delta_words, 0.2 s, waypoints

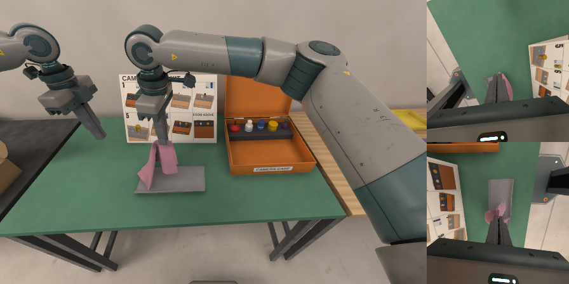R -154 359 384, -8 100 1, -10 0 -99, 3. L -360 358 406, 8 100 -1, 10 0 99, 1. Base. Head 0 44. Camera 561, 0 69 72, 100 0 0

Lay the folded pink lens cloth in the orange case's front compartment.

R right 0 tipaway 0 open 3 L right 0 tipaway 0 open 5 B487443468 E499499
